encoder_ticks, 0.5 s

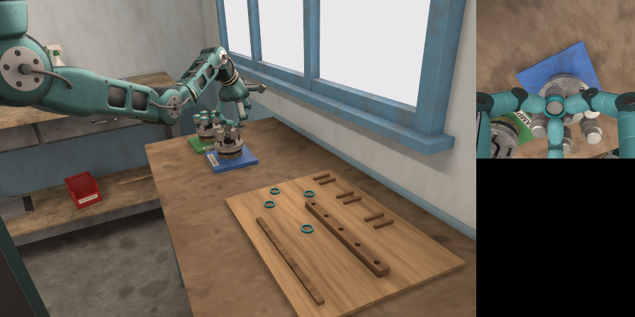R joints -46 58 54 -7 -72 -169, 532 443 120, 0 0 -100, -82 -57 0, 23, tips 0 -21 136, 17 10 136, -16 9 136. Torso joints 586. Base. Camera 286 -580 498, 20 88 -43, 96 -27 -10
1529,2705,2659,1966,1227,122,23,0,-21,136,17,10,136,-16,9,136,586,0,0,2048

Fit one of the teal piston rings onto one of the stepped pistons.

1530,2701,2654,1966,1236,123,8,0,-16,133,11,4,131,-10,3,131,586,0,0,2048
